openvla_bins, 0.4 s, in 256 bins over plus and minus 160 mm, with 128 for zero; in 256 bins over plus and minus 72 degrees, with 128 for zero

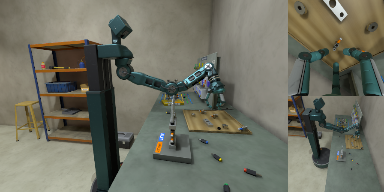R 456 64 865, 12 96 25, -19 -23 95, 45, tips 0 -31 153, 26 15 153, -27 16 153. Base. Camera 342, -3 -98 -20

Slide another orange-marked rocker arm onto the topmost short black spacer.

123 155 133 124 122 132 78 128 128 128 128 128 128 128 128 128 128 128 128
